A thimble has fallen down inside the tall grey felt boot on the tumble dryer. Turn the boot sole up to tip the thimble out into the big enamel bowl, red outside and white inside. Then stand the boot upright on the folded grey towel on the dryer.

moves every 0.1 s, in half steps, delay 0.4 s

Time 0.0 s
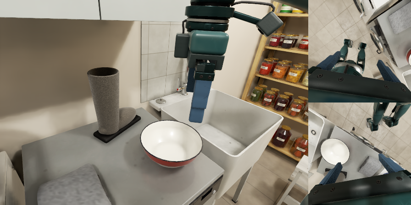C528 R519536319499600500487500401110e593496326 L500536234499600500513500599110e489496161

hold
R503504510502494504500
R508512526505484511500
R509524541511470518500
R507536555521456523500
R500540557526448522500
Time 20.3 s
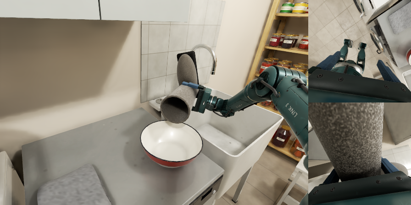C528 R533578426409491540506401492095e581535347 L500536235499600500513500599110e489496161

R458444442552482486500e516456482
R457448437551480491500
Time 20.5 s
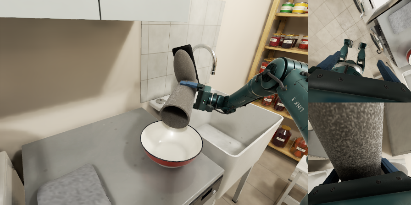C528 R530574422407494535496404473095e582529346 L500536235499600500513500599110e489496161

R462454430552478496500
R466460425552476501500
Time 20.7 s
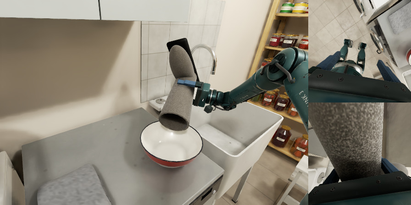C528 R526569417405495530490411455095e583523345 L500536235499600500513500599110e489496161

R473468421549474504500
R482476420548472505500
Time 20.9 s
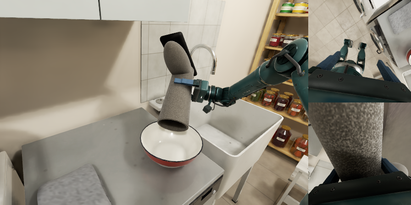C528 R522564410403496522489423438095e585518343 L500536235499600500513500599110e489496161

R490486426543474509500
R497492433536476512500
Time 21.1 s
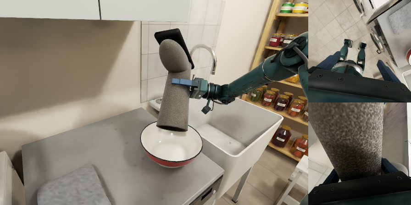C528 R518560403401494513494437423095e586515341 L500536234499600500513500599110e489496161

R499496450526482509500
R502498467515488506500
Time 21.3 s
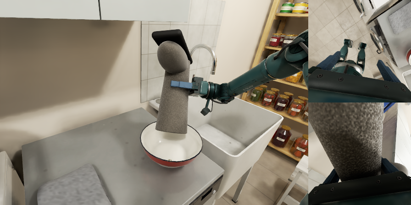C528 R515557394400492502502453412095e587512340 L500536234499600500513500599110e489496161

R502498484
R502498494500498503500
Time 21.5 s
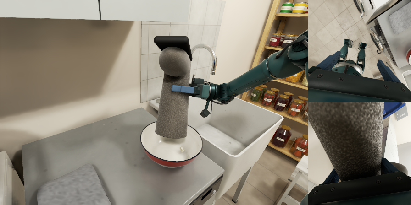C528 R514556387401489491512468406095e587512339 L500536234499600500513500599110e489496161

R498498499497500500500
R498498499497500500500
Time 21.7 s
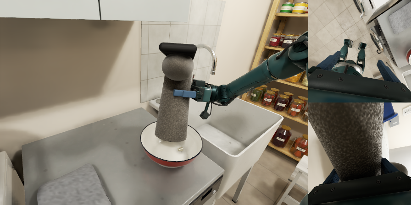C528 R515556382402488484519478404095e588512339 L500536235499600500513500599110e489496161

hold
R499498494494498498500
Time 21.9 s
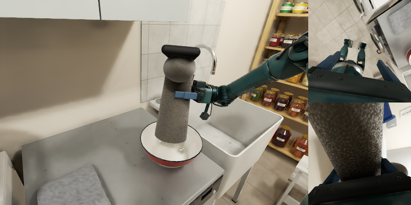C528 R515556381402487482520479404095e588512339 L500536234499600500513500599110e489496161

R492498484485492489500
R484498468475486479500
